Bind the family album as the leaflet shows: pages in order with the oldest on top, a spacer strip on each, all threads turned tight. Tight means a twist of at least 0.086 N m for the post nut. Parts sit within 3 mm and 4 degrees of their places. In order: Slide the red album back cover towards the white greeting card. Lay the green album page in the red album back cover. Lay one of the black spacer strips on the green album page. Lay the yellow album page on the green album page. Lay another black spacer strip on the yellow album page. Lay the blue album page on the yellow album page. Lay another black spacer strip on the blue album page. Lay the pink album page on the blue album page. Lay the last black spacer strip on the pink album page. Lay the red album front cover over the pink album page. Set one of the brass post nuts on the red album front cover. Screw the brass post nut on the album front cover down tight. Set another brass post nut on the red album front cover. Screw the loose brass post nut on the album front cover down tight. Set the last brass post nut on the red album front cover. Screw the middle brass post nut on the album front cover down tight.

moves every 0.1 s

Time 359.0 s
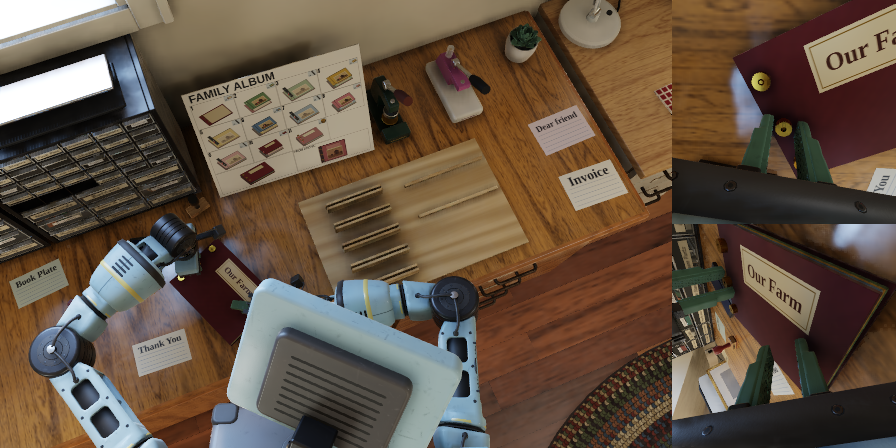C571 R442846315424561523558580483024e560799306 L416849343501600500526500403023e369790281

L500501500500447500500
L499500501500448500500
L499500501499448500500e500498500
L500501500499447500500
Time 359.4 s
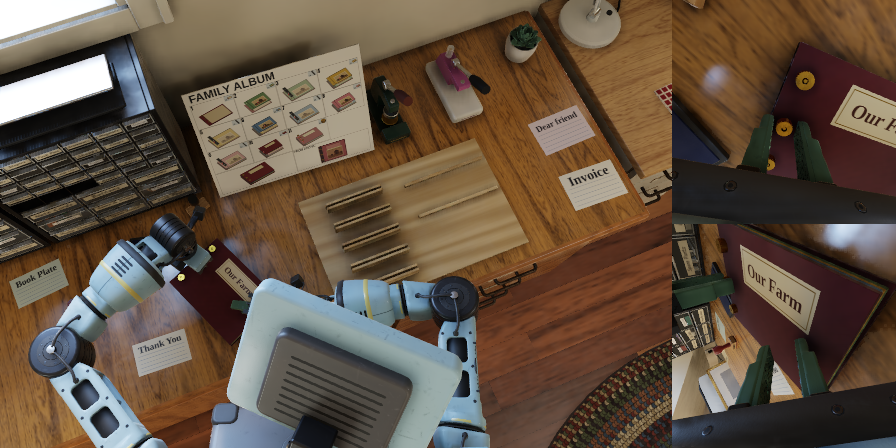C571 R442846315424561523558580483024e560799306 L416849343501600500586499449023e369790281

L500501500500447501500
L500500500500448501500
L500500501500447500500
L500501501500447500500e500499500
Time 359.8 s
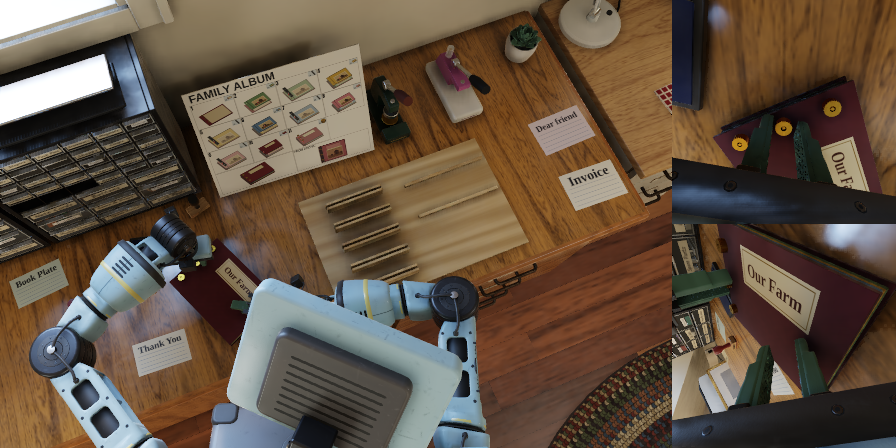C571 R442846315424561523558580483024e560799306 L416849343500600500597500525023e369790281

L500501501499447500500
L500500500499447500500
L500501500500447500500
L499501500500448500500
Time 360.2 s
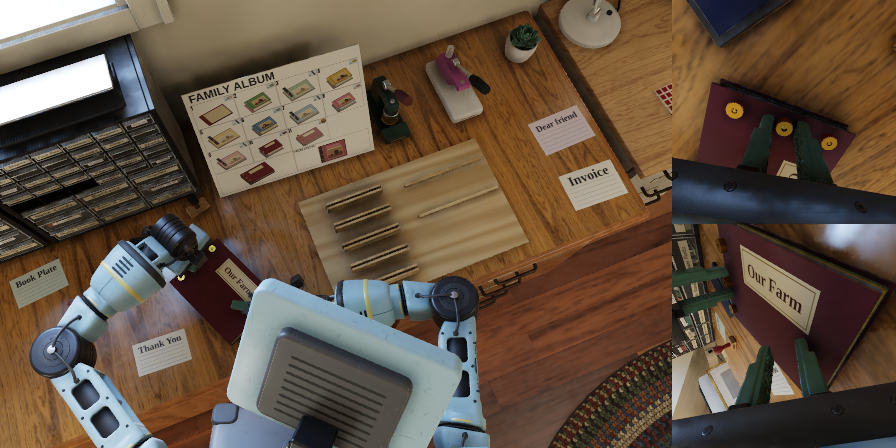C571 R442846315424561523558580483024e560799306 L416849342501600500551500586023e369791281

L500500501500448500500e499498499
L500500501500447500500
L500500501499447500500
L499501500499447500500
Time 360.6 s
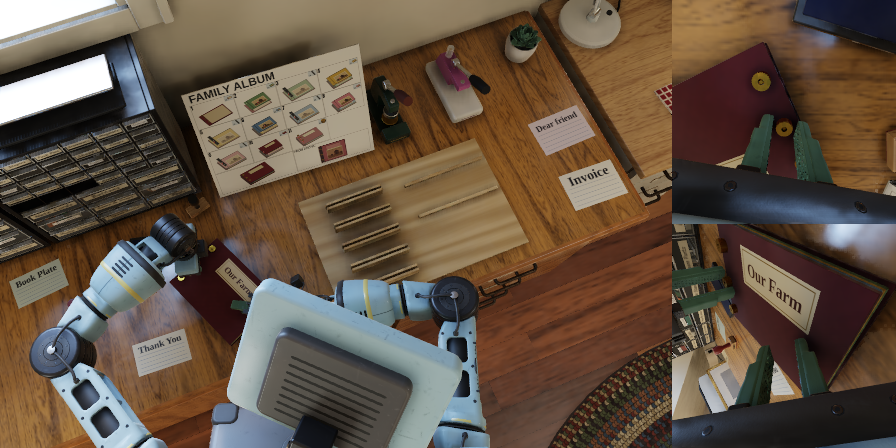C571 R442846315424561523558580483024e560799306 L416849343501600500476500597023e369791281

L500500500500455500494
L500500500500491500500
L500501501500530500494e500497500
L500501501500549500494
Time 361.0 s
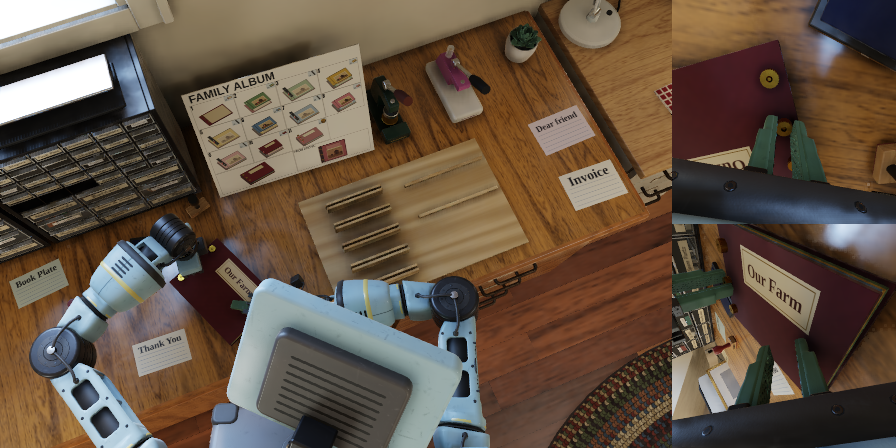C571 R442846315424561523558580483024e560799306 L416849343501600500469500595016e369791281

L500501500500553500500
L500501500500553500500
L500501500500553500495
L500501500500552500504e500498500
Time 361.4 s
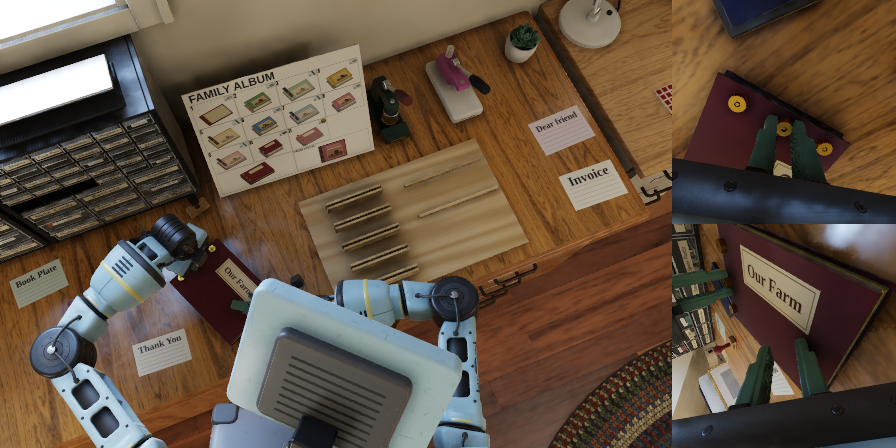C571 R442846315424561523558580483024e560799306 L416849343500600500546500589015e369791281

L500501500500552500500
L500501500500553500500
L500501500500553499500
L500501500500552499500e500496501
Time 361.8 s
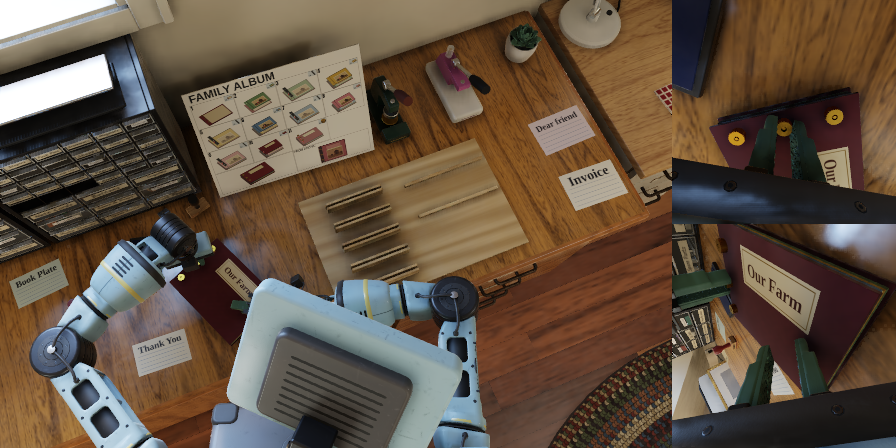C571 R442846315424561523558580483024e560799306 L416849343501600500598500522015e369790281

L500501500500553500500
L500501500500553500500
L500500500500553500500
L500500500500552499500
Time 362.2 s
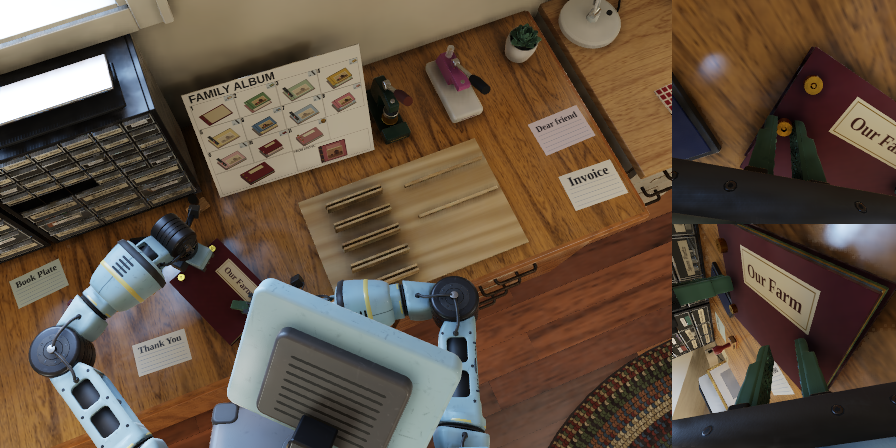C571 R442846315424561523558580483024e560799306 L416849343500600500585500447015e369790281

L500500500500553499500
L500500500500553500500
L500500500500553500500e501497501
L500500500500553500500
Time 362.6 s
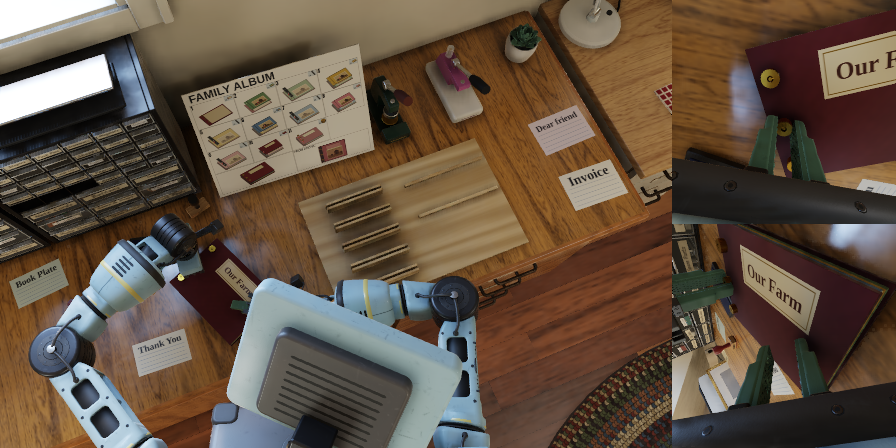C571 R442846315424561522558579483024e560799306 L416849343500600500532500405015e369790281

L500500500500553500500
L500500500500552500500
L500500500500552499500
L500500500500553499500e499497499
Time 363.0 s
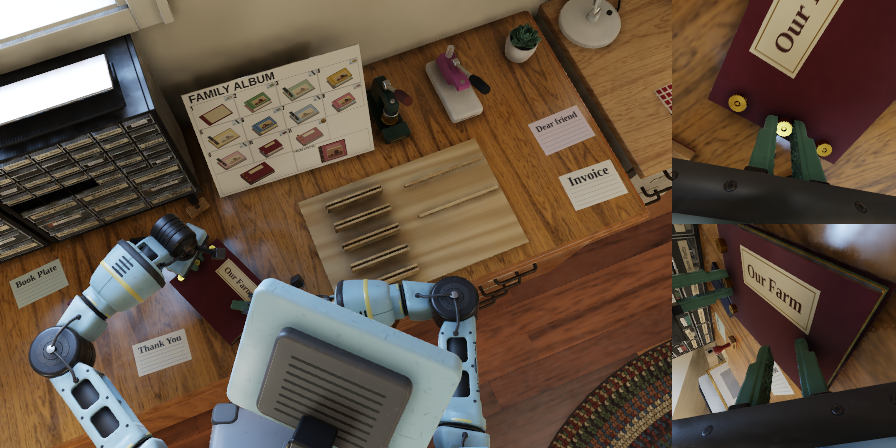C571 R442846315424561522558580483024e560799306 L416849343500600500456500410015e369790281

L500500500500553500500
L500500500500552500500
L500500500500553500500
L500500500500553500500
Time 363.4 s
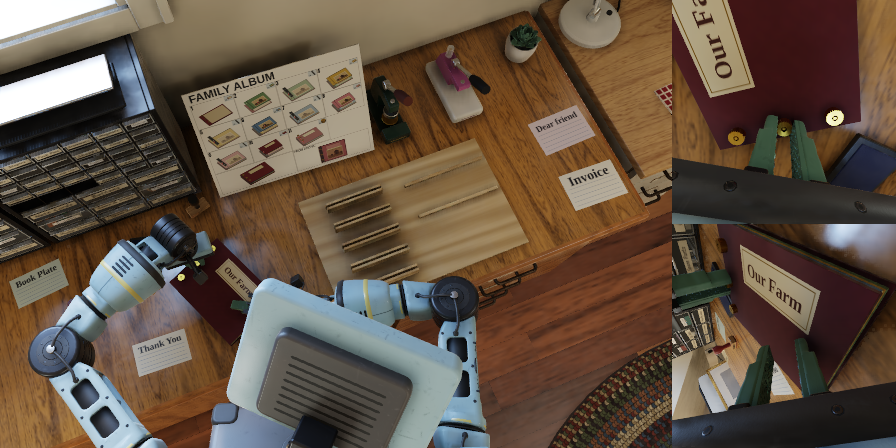C571 R442846315424561522558580483024e560799306 L416849343500600500403500477015e369789281

L500500500500553500500
L500500500500553500500e501497502
L500500500500549500500
L500500500500531500500
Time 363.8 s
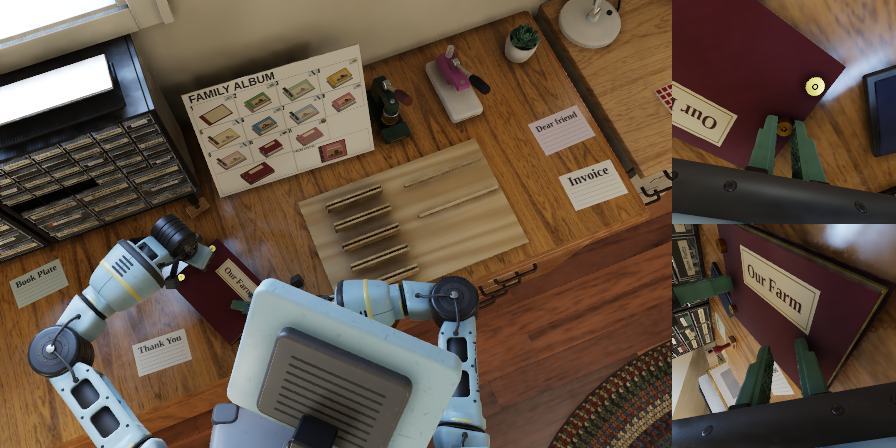C571 R442846315424561523558580483024e560799306 L416849343500600500409500542015e369789281

hold
hold
hold
L500500500499478500510
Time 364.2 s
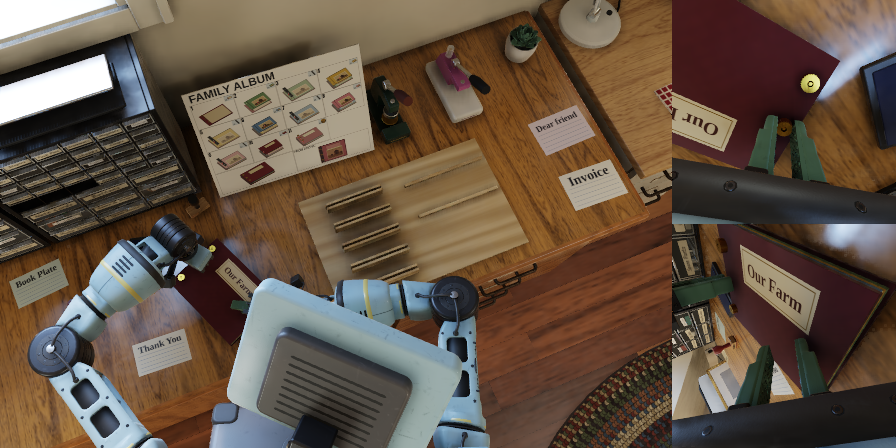C571 R442846315424561522558580483024e560799306 L416849343500600500412500548015e369789281

L500500500499457500508
L500500501500448500500
L500501501500447500500e500498500
L499501501500447500500
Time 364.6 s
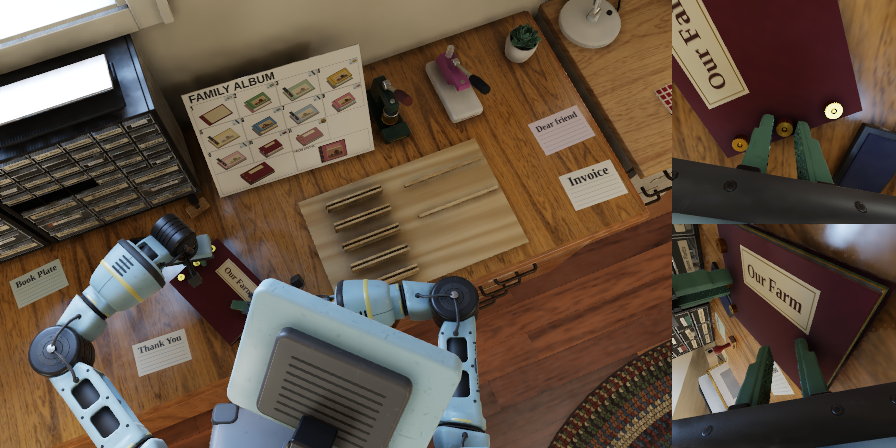C571 R442846315424561522558580483024e560799306 L416849343500600500404500474023e369789281

L499500501500448500500
L500501500500448500500
L500500500500447500500
L500500500499447500500
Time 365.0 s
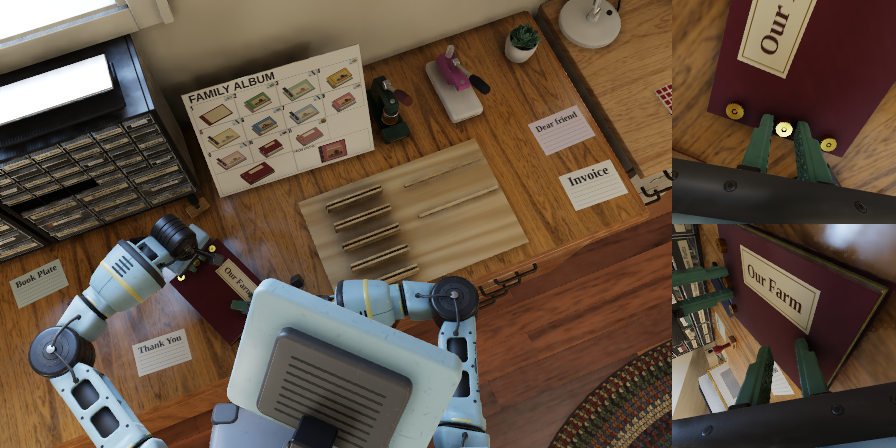C571 R442846315424561523558580483024e560799306 L416849342501600500442501419023e369790281

L499500501499447500500e500498500
L500501501500448500500
L500500500500448501500
L500501500500447500500
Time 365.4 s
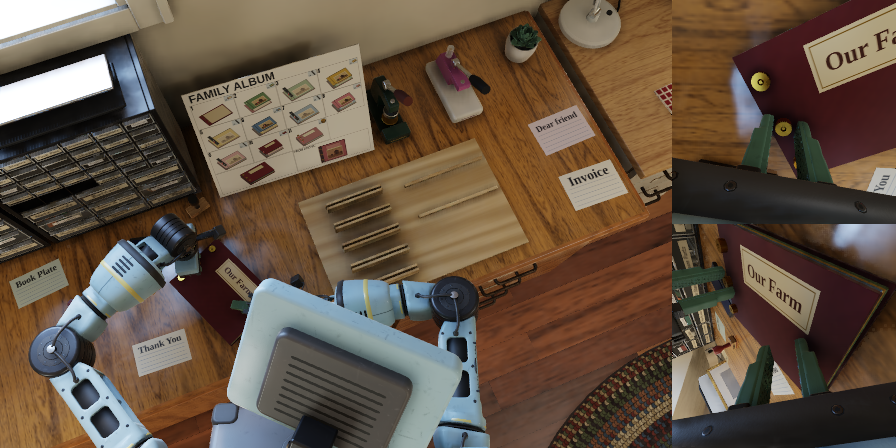C571 R442846315424561523558580483024e560799306 L416849342500600500525500403023e369789281

L500501501500447500500
L499501501500447500500e500498500
L500500500499448500500
L500500500500448500500
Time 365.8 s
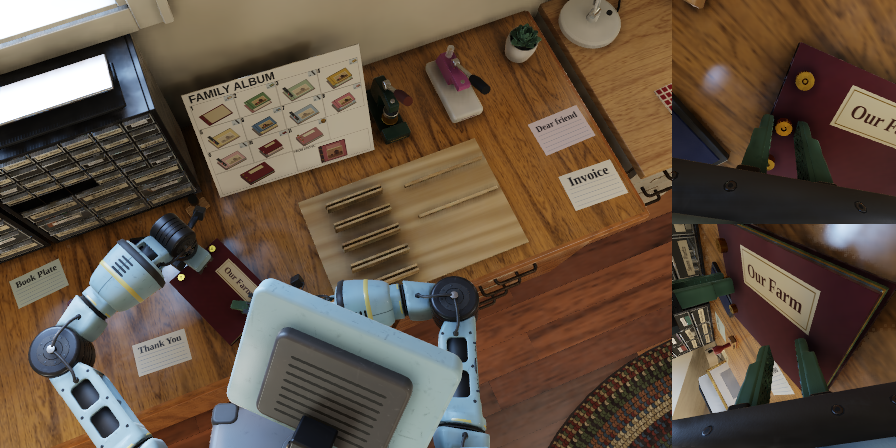C571 R442846315424561523558580483024e560799306 L416849343501600500586499449023e369789281

L500501500500448500500
L499501501500448500500
L499500501499447500500e500499500
L500500500499447500500
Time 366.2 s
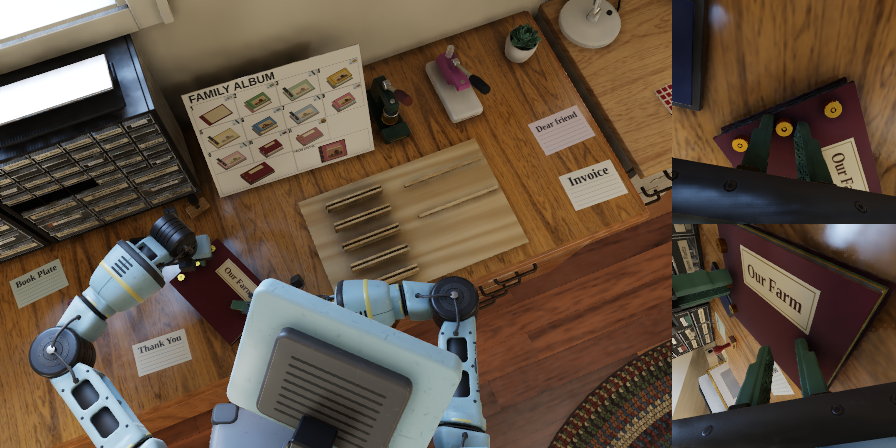C571 R442846315424561523558580483024e560799306 L416849343501600500597499525023e369790281

L500500500500448501500
L500501500500447501500
L500501501500447500500e500500500
L500501501499448500500
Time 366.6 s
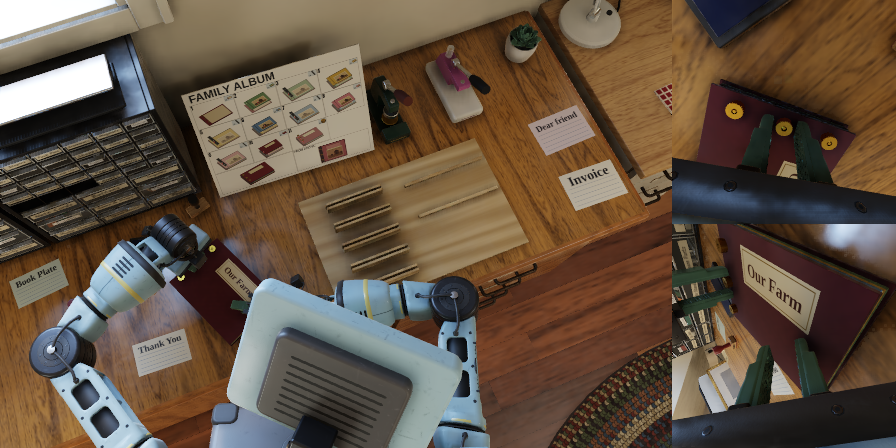C571 R442846315424561523558580483024e560799306 L416849343500600500551500586023e369790281

L500500501499448500500
L500500500500447500500
L500500500500447500500e499498499
L500501500500448500500
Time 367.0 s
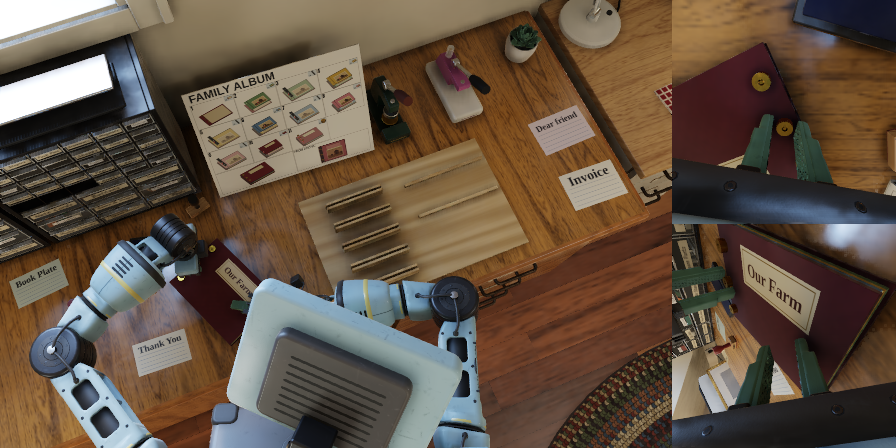C571 R442846315424561523558580483024e560799306 L416849342500600500476500597023e369791281

L500500501500455500494
L500501500500491500500
L499500501500530500494
L499500501500549500500
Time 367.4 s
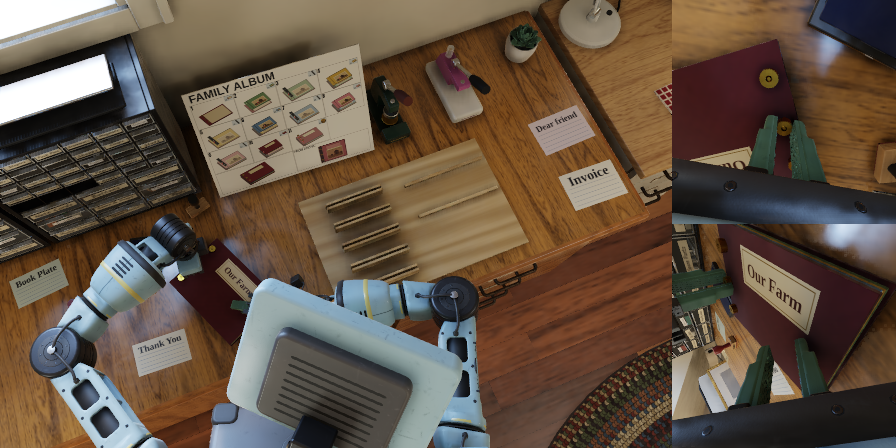C571 R442846315424561522558580483024e560799306 L416849343500600500480500598015e369791281

L500500500500552500500
L500500500500553500500e501496502
L500500500500553500495
L500500501500553500504
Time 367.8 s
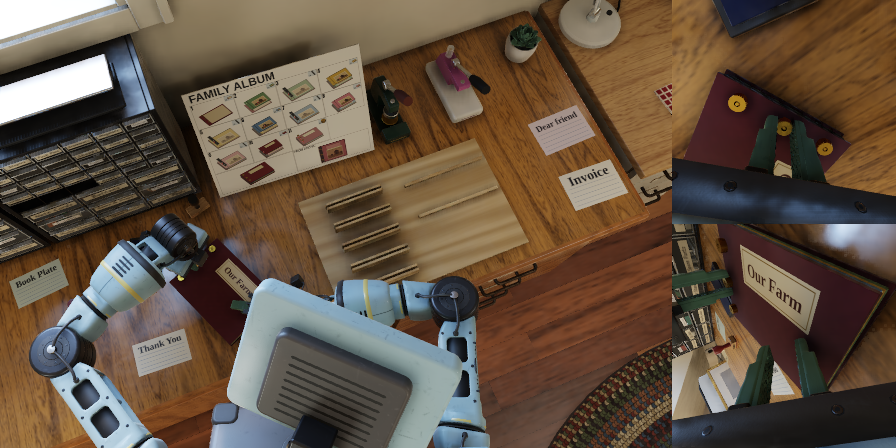C571 R442846315424561522558580483024e560799306 L416849342500600500554500584015e369790281

L500500501500553500500
L500500501500552499500
L500500501500553499500
L500500501500553500500e500497500
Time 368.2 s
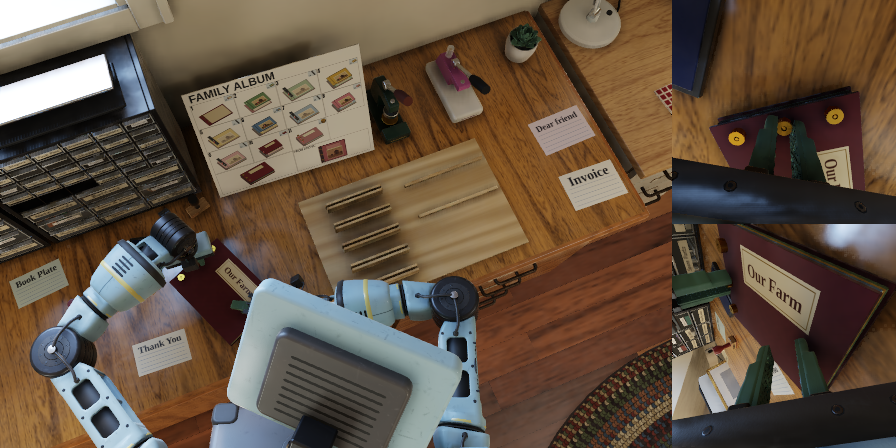C571 R442846315424561523558580483024e560799306 L416849342500600499598500521015e369791281

L500500501501552500500
L500500501501553499500
L500500501500553499500
L500500501500552500500e500497500
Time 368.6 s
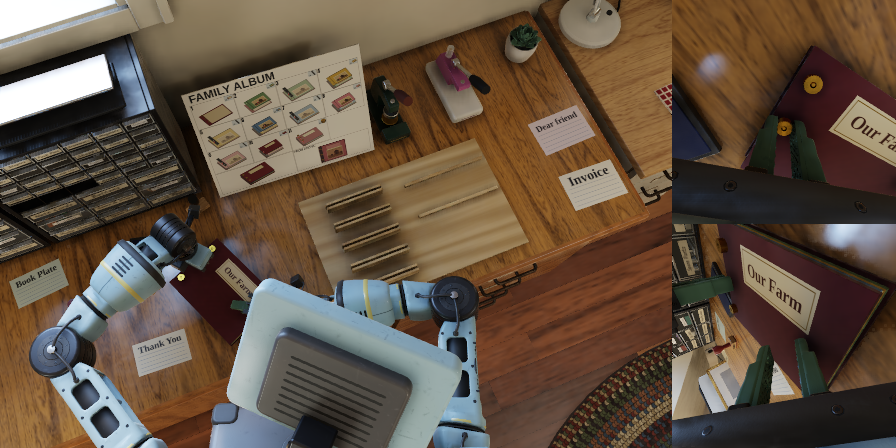C571 R442846315424561523558580483024e560799306 L416849342500600500584500446015e369790281

L500500501500552500500
L500500501500553499500
L500500501500553499500
L500500500500553499500
